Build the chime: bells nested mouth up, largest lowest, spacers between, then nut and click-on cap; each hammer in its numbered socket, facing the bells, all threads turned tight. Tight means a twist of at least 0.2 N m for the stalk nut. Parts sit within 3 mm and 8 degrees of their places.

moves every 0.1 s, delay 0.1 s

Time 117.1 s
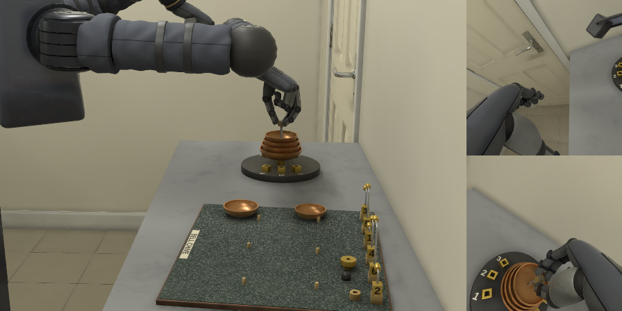C517 R528594631500600500599500487007t514535624i524557625m506557626r490542557l478541552e509544554 L478563683500600500412500452096t515512623i521394624m504394625r487393622l472396602e409534734

R499517499
R500511500
R500506500
hold
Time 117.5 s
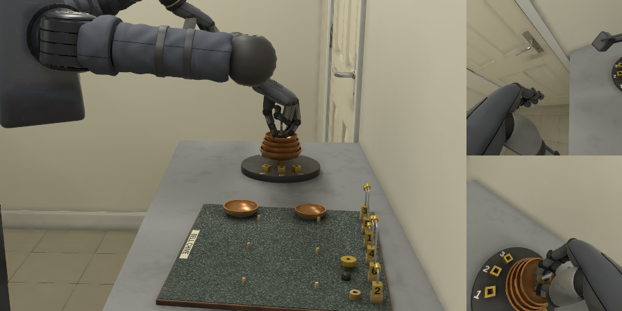C517 R528602631500600500599500487007t515535624i524557625m507557625r490542557l478541552e508548554 L478563683500600500412500452096t515512623i521394624m504394625r487393622l472396602e409534734

hold
hold
R500499500t500503499i499498499m500498499
R500498500t500499500i500499500m500499500
R500497500t500498500i500502500m500502500
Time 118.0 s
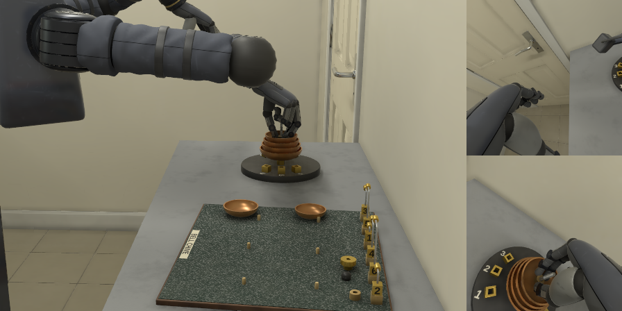C517 R528602631500600500599500487008t515534624i524558625m507557625r490542557l478541552e508548554 L478563683500600500412500452096t515512623i521394624m504394625r487393622l472396602e409534734

R499496500t500498500i500503500m500503500
R499489500t500497500i500504500m500504500
R500479500t500493500i500508500m500509500r500500502l500500502e501486498
R500467498500499500500t500486500i500515500m500516500l500499504
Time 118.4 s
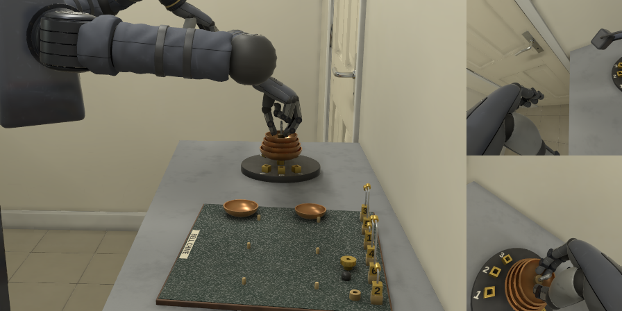C517 R528599631500600500599500487016t515531625i524561625m507561626r490542557l478541552e509547554 L478563683500600500412500452096t515512623i521394624m504394625r487393622l472396602e409534734

R501462495500497500500t500479500i500519500m500521500r500497504
R502474485500491500500t500477500i500523500m500523500r500498504l500500503
R504491475500484500500l501500502
R505502469499481500500r500500502
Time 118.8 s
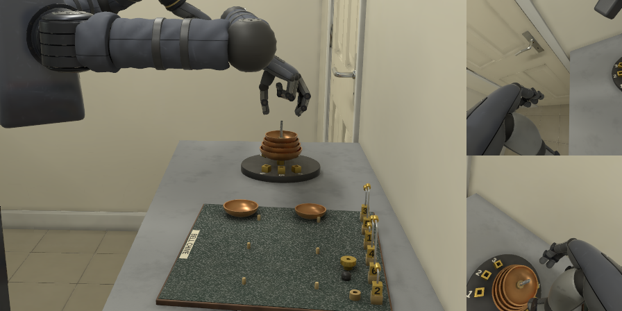C517 R528587627500600500600500496065t514507625i524586626m507587626r490540562l478540557e508540549 L478563683500600500412500452096t515512623i521394624m504394625r487393622l472396602e409534734

R505504469500481500500r500500502l501500502
R505505470500482500500r500500502e483500454
R505504470500482500500r500500502l500500501e480499455
R505504470500481500500r500500502l500499501e478499458
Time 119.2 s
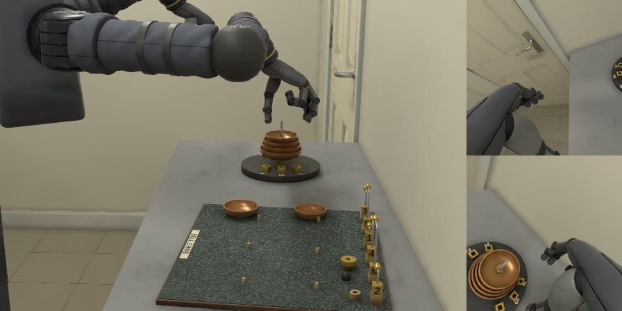C517 R531588614500600500597500524074t514502625i524591625m507591626r490540565l479540559e503541529 L478563683500600500412500453096t515512623i521394624m504394625r487393622l472396602e409534734

R505505469500481500500
R503505469500482500500
R501505470500482500500
R498504471500481500500
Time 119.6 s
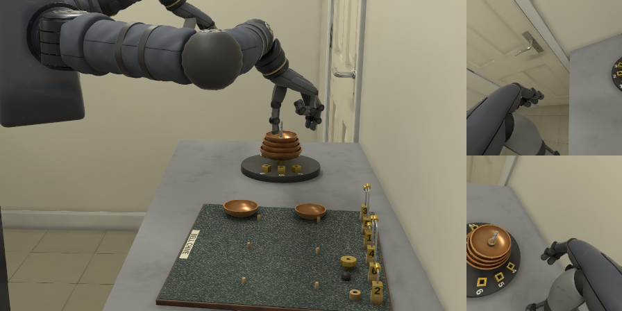C517 R533590601500600500587500549074t514502625i524591625m507591626r490540566l478539560e493541512 L478563683500600500412500453096t515512623i521394624m504394625r487393622l472396602e409534734

R495504471500481500500
R491504471500481500500
R488505470500481500500
R484505470500481500500
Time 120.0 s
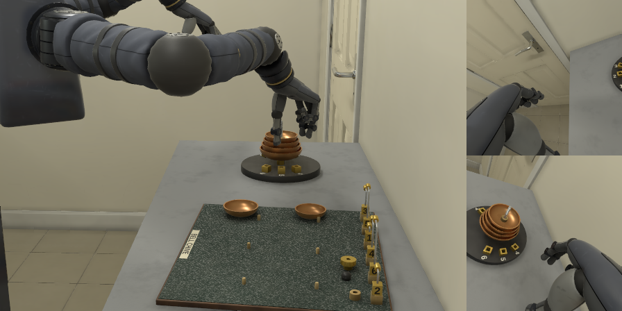C517 R530592589500600500570500572074t514502625i524591625m507591626r490540566l478539560e481541499 L478563683500600500412500452096t515512623i521394624m504394625r487393622l472396602e409534734

R481505471499482501500
R479504472499481500500
R479504472500481500500
R478505471500481500500
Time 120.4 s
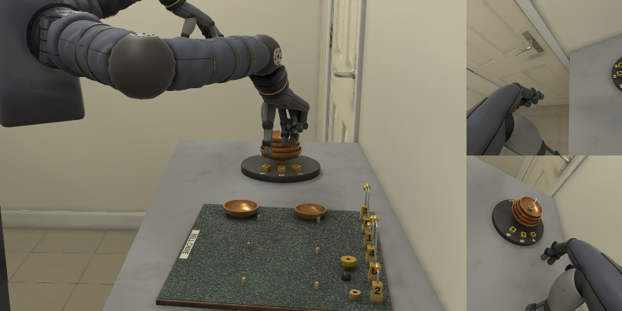C517 R522594576500600500548500588074t514502625i524591625m507591626r490540566l478539560e469540490 L478563683500600500412500452096t515512623i521394624m504394625r487393622l472396602e409534734

R478505471500481501500
R478505471500481501500
R478506472499481500500
R479512474499482500500e480502493 Le500499500
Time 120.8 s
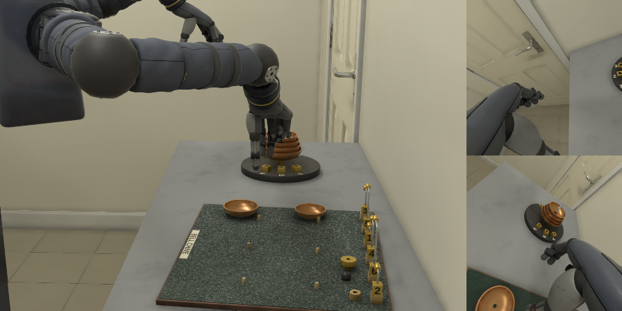C517 R513596564500600501522499597074t514502625i524591625m507591626r490540566l478539560e457539484 L478563683500600500412500452096t515512623i521394624m504394625r487393622l472396602e409534734

R482518477500484500500
R490521486500491500500
R496522494
R500514499
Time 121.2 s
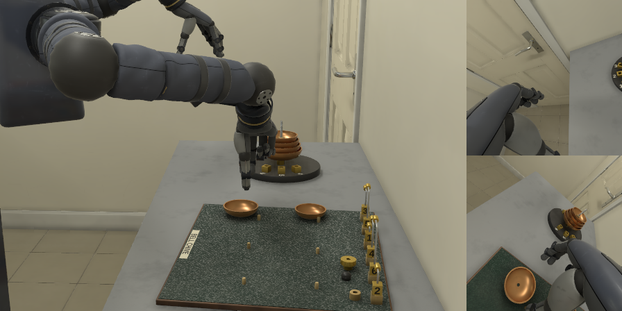C517 R507604556500600500505500600074t514502625i524591625m507591626r490540566l478539560e450539482 L478563682500600500412500453096t515512623i521394624m504394625r487393622l472396602e409533734

hold
R500500501500499500500
hold
hold
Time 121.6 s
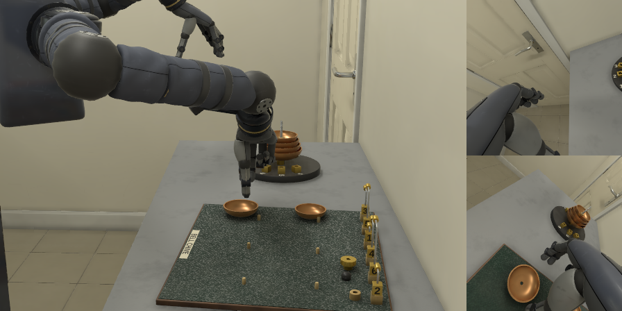C517 R507606556500600500504500600074t514502625i524591625m507591626r490540566l478539560e451539482 L478563683500600500412500452096t515512623i521394624m504394625r487393622l472396602e409533734

R497508500
R493517500
R493521500
R495520500
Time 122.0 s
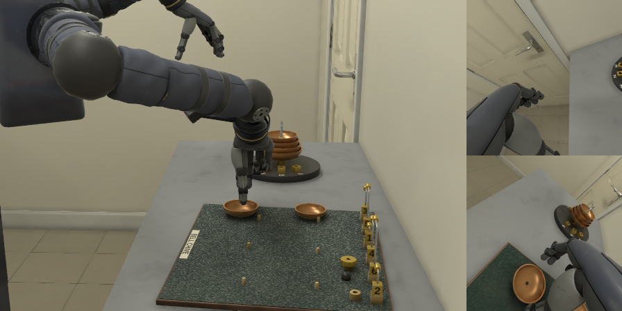C517 R505611556500600500504500600074t514502625i524591625m507591626r490540566l478539560e451539482 L478563683500600500412500452096t515512623i521394624m504394625r487393622l472396602e409533734

R498517500
R499512500
R500506500
R500502500
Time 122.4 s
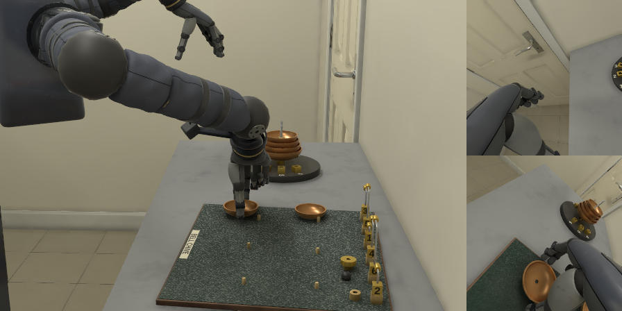C517 R504617556500600500504500600074t514502625i524591625m507591626r490540566l478539560e453539483 L478563683500600500412500452096t515512623i521394624m504394625r487393622l472396602e409533734

hold
hold
Rt501503500i500496500m500496500
Rt501511500i500488500m500488500
Ri500488500m500488500
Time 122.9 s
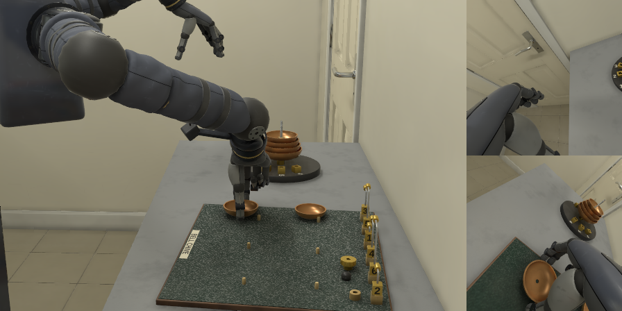C517 R505617556500600500504500600070t515504625i524588625m507589626r490540566l478539560e453539483 L478563683500600500412500452096t515512623i521394624m504394625r487393622l472396602e409533734

Rt500510500i500495500m500495500
Rt500501500i499500500m500500499
Rt500506500i499498500m499498499r500500498l500500498
Rt501510500i499495500m499494499r500500497l501500497
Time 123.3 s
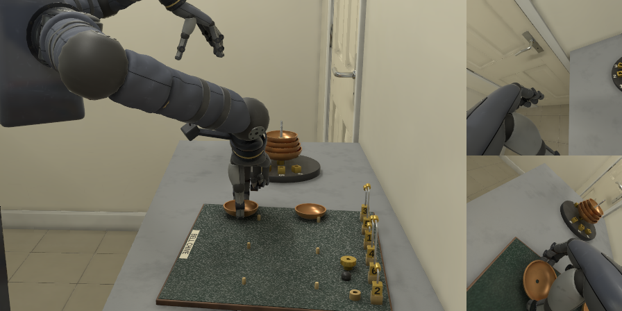C517 R505617556500600500504500600061t515508625i524583626m507583625r490540566l478539560e453539483 L478563683500600500412500452096t515512623i521394624m504394625r487393622l472396602e409533734

Rt501511499i500494499r500500497
Rt500512499i500493499m500494499r500500497l501501497
Rr500500497
Rr500500497l501500498
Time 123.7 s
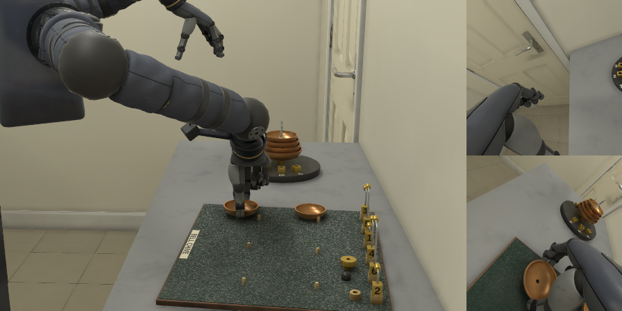C517 R505617556500600500504500600058t515509624i524582625m506582625r490540562l479540556e453539483 L478563683500600500412500452096t515512623i521394624m504394625r487393622l472396602e409533734

Rm500494499r500500497l500500498
hold
R500497500i499494500r500501497l500500498
R501488502
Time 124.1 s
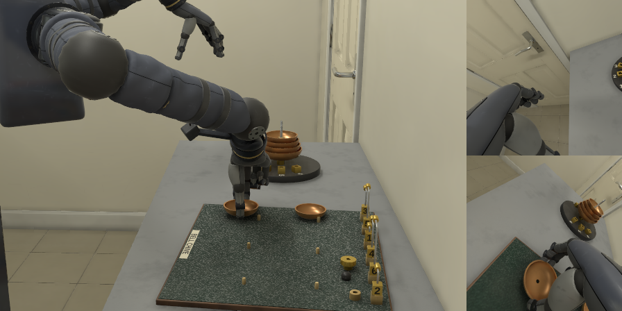C517 R505617556500600500504500600058t515509624i524582625m506582625r490540559l479540553e453539483 L478563683500600500412500452096t515512623i521394624m504394625r487393622l472396602e409533734

R502479506500501500500l500501498
R507476521500502500500
R512477537500503500500r499501499
R515479547500503500500
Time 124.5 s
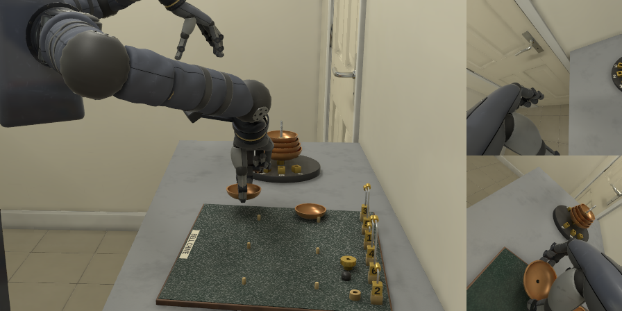C517 R506609562500600500506500600058t515509624i524582625m506582625r490541557l478541551e454539483 L478563682500600500412500452096t515512623i521394624m504394625r487393622l472396602e409533734

R516480549500504500500r500502499l500501499
R515479549500504500500
R514479548500504500500
R515479548501504499500
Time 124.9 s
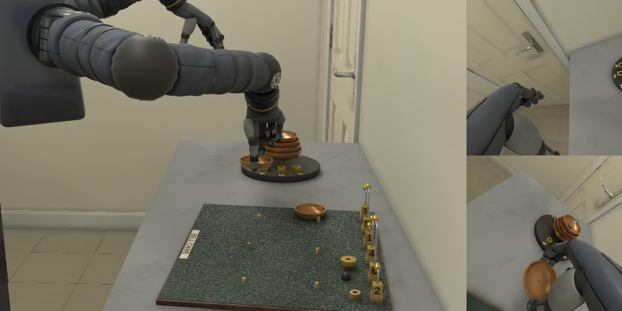C517 R513601582500600500511500599058t515509624i524582625m506582625r490543556l478542551e470541490 L478563683500600500412500452096t515512623i521394624m504394625r487393622l472396602e409533734

R516479548501504499500e538498529
R516479548500504500500e538495532
R515479548500504500500e536494536
R515481549500504500500e533494539
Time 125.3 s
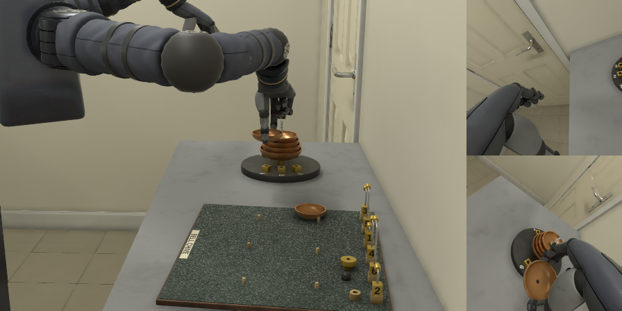C517 R519592603500600500517500599058t515509624i524582625m506582625r490543556l478542550e486540504 L478563683500600500412500452096t515512623i521394624m504394625r487393622l472396602e409533734

R515484549500504499500
R514492545
R512498539501501500500
R510502531
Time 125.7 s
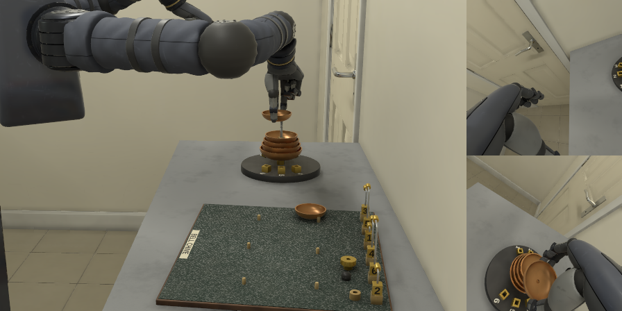C517 R525587623500600499521501598058t515509624i524582625m506582625r490543556l478542550e499538521 L478563683500600500412500452096t515512623i521394624m504394625r487393622l472396602e409533734

R507503523
R504502512
hold
hold
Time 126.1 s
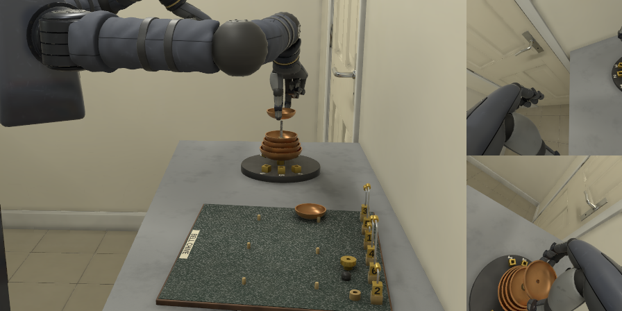C517 R528588631499600500521500598058t515509624i524582625m506582625r490543556l478542550e503539531 L478563683500600500412500452096t515512623i521394624m504394625r487393622l472396602e409533734

hold
hold
R500503501
R500506501
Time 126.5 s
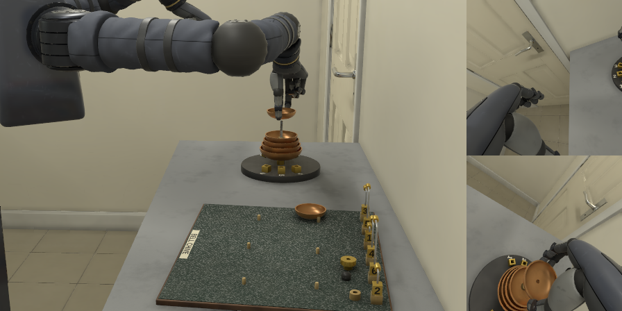C517 R528588631500600500521500598058t515509624i524582625m506582625r490543556l478542550e503539530 L478563683500600500412500452096t515512623i521394624m504394625r487393622l472396602e409533734

R500506501
R500505500
hold
R500501499
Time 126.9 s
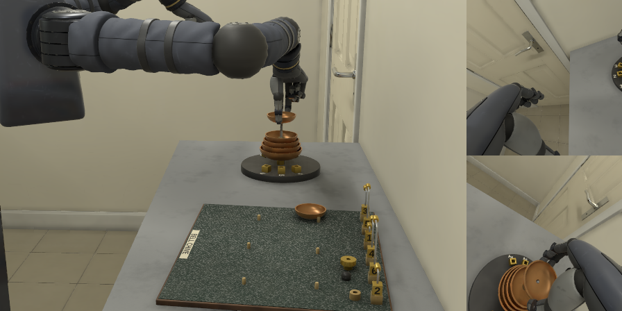C517 R528591632500600500521500598058t515509624i524582625m506582625r490543556l478542550e503540531 L478563683500600500412500452096t515512623i521394624m504394625r487393622l472396602e409533734

hold
hold
R500509500
R500519500e501503502
R499520500e501503503
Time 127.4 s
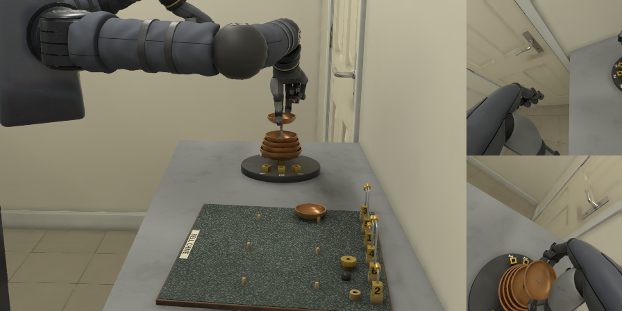C517 R528592631500600500521500598058t515509624i524582625m506582625r490543556l478542550e503541531 L478563683500600500412500452096t515512623i521394624m504394625r487393622l472396602e409533734

R499514500e500503500
R499508500e500505501
Re500502500
hold
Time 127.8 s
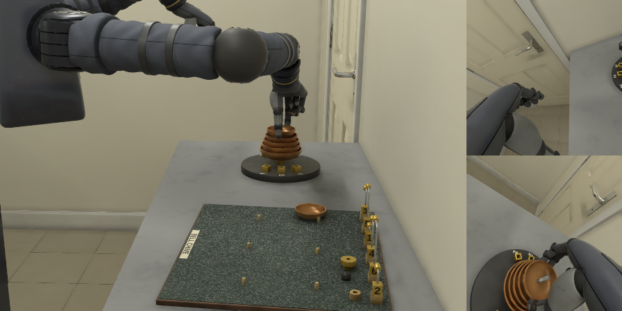C517 R528599631500600500521500598058t515509624i524582625m506582625r490543556l478542550e503542531 L478563683500600500412500453096t515512623i521394624m504394625r487393622l472396602e409533734

hold
R500499500t499508500i500495500m500496500
R500498500t500503500i500498500m500499500
Rt500499500i500501500m500501500
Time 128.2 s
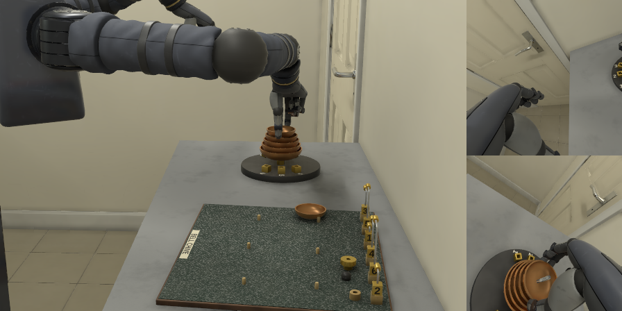C517 R528599631500600500521500598058t515509624i524582625m506582625r490543556l478542550e503542531 L478563683500600500412500452096t515512623i521394624m504394625r487393622l472396602e409533734

R500497500t501498500i500502500m500502500
R500495500t500497500i500503500m500503500
R500493500t500496500i500504500m500504500
R499492500t500494500i500507500m500507500r500498504l501498502
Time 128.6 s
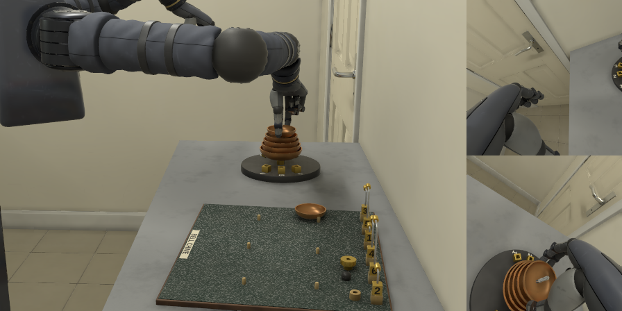C517 R528598631500600500521500598064t515506624i524585625m506585626r490543556l478542550e503542531 L478563683500600500412500452096t515512623i521394624m504394625r487393622l472396602e409533734

R499492500t500497500r500499504l500498505
R500495500r500498507l500499504
Rl500499506
Rr499500503
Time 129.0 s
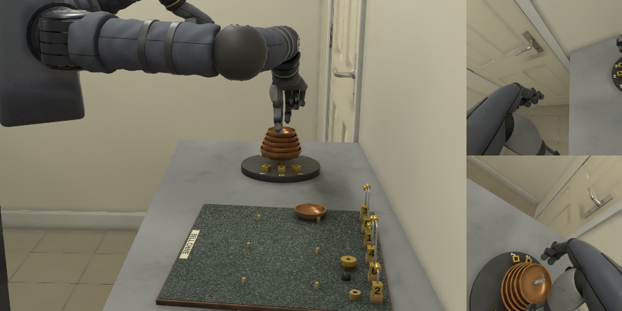C517 R528595631500600500521500598075t515502624i524591625m506592626r490541561l478540555e503541531 L478563683500600500412500452096t515512623i521394624m504394625r487393622l472396602e409533734

R500499500r500500502
Rr500500502
Rl501500501
R500493500t500508500i500492500m500492500r500500501
